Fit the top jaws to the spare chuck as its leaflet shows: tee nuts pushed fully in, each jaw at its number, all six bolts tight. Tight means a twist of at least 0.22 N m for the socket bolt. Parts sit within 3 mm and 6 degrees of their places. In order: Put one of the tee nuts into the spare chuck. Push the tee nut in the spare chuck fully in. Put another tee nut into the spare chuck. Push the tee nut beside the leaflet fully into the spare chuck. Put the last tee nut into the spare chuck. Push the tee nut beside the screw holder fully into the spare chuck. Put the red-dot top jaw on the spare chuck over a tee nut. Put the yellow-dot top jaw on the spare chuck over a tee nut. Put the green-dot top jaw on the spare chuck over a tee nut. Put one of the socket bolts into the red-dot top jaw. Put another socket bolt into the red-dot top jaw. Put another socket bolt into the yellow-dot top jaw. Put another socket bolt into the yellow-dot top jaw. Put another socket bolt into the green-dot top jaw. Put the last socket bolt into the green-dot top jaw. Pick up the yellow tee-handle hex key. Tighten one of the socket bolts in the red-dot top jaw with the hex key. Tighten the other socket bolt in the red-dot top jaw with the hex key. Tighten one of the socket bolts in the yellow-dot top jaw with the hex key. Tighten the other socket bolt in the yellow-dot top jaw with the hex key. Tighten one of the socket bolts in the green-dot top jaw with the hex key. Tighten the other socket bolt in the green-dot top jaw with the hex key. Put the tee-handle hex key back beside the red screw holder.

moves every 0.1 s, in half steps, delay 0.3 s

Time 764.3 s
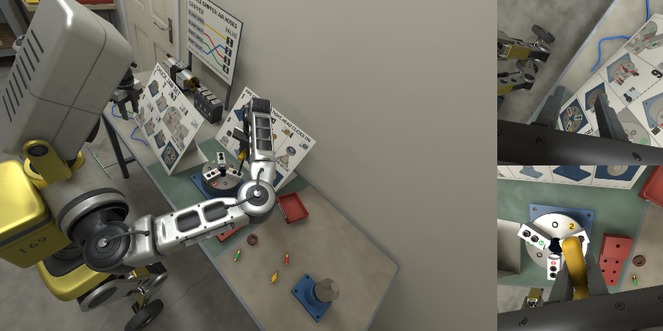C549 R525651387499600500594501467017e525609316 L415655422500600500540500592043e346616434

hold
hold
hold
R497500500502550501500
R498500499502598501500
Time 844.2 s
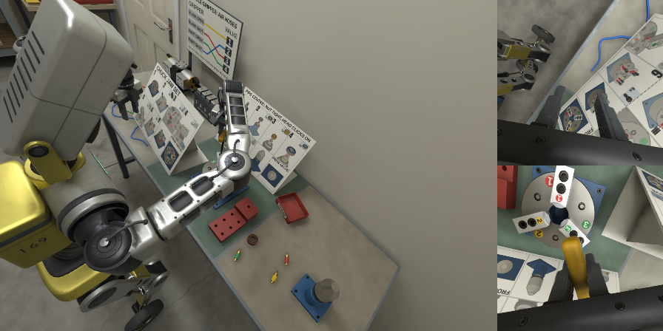C549 R505654409500600500414500551017e512610338 L415655422500600500540500592043e346616434

R500500500498616499500
R501500498500616500500
R500500497500616500500
R500500500500616500500
R500498500500606500500
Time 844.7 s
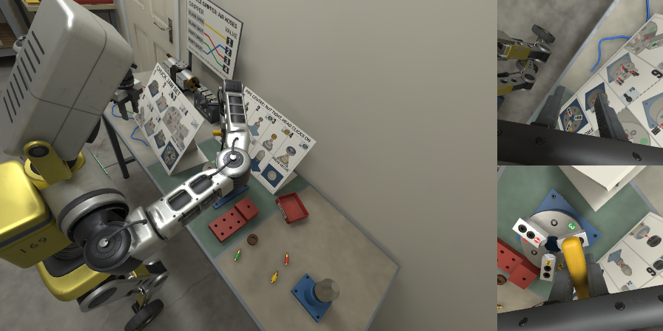C549 R505654409500600500518500598017e511608338 L415655422500600500540500592043e346616434

R500490500
R500484500500494500500
R498488499500440500500
R500496500500402500500
R500500500500388500500
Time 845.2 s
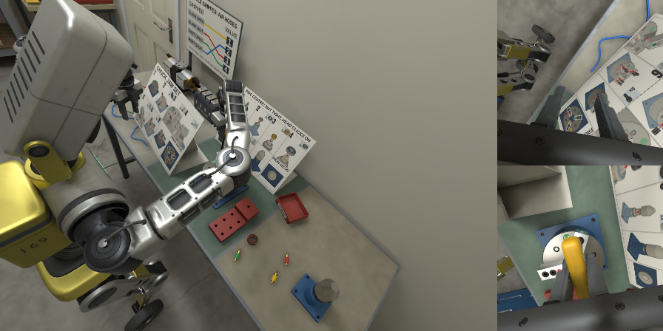C549 R505653409500600500573500568017e511606338 L415655422500600500540500592043e346616434

R500500500500388500500
R500500500500388500500
R500500500500388500500
R500500500500386500500
R500500500500386500500
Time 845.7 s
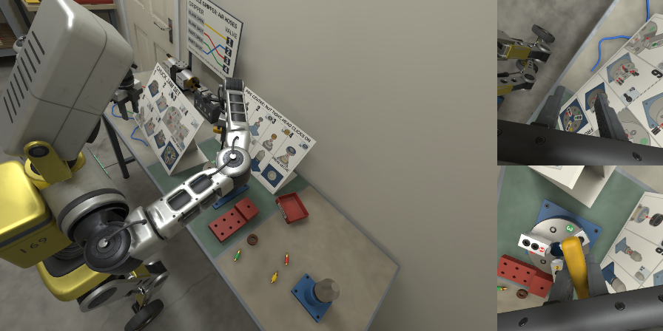C549 R505652409500600500481500598017e511608338 L415655422500600500540500592043e346616434

R500500500500386500500
R500500500500386500500
R500500500500386500500
R500500500500386500500
R500498500500388500500
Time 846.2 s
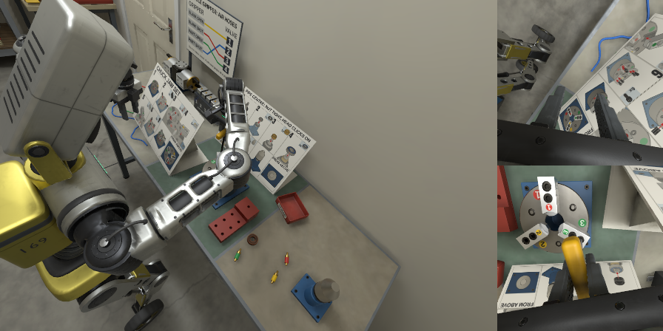C549 R505652409500600500404500528017e511610338 L415655422500600500540500592043e346616434

R500500500500388500500
R500500500500386500500
R500500500500386500500
R500500500500386500500
R500500500500386500500
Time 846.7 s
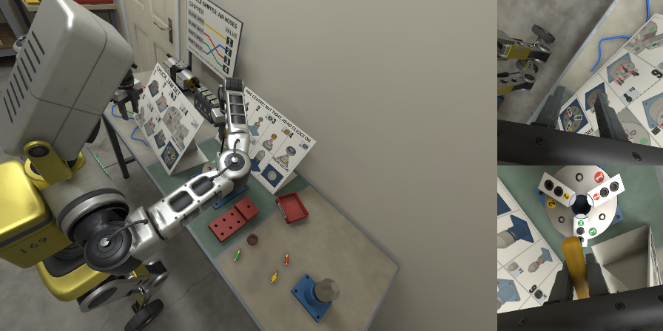C549 R505652409500600500423500436017e511611338 L415655422500600500540500592043e346616434

R500500500500386500500
R500498500500386500500
R500498500500388500500
R500500500500388500500
R499500502500386500500
